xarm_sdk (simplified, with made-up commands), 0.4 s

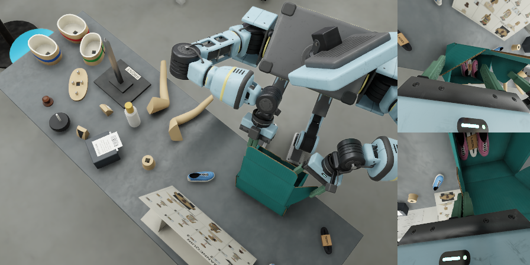R 506 -82 218, 49 0 -87, 11 99 6, 2. L 550 119 226, 37 -37 -85, -18 -93 33, 83. Base. Camera 1027 2 1456, -37 -20 -91, -44 90 -2
right.set_servo_cartesian([505.9, -81.7, 217.6, 176.0, 29.2, 171.8])
right.set_gripper_position(12)
left.set_servo_cartesian([549.7, 118.9, 225.7, 158.9, -24.2, -2.2])
left.set_gripper_position(639)
base.move(0.0, 0.0, 0.0)

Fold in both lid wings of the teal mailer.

right.set_servo_cartesian([536.3, -90.6, 221.3, 180.0, 25.2, 179.7])
right.set_gripper_position(0)
left.set_servo_cartesian([582.4, 115.4, 219.6, 168.9, -20.8, -17.4])
left.set_gripper_position(232)
base.move(0.0, 0.1, 0.0)
